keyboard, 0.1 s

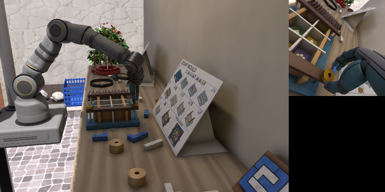R -43 376 1071, 0 100 0, 9 0 100, 36, tips 12 15 104, 20 64 105, 5 64 105. Base. Camera 490, 0 32 95, 100 0 0

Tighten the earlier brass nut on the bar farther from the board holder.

> f3 x1
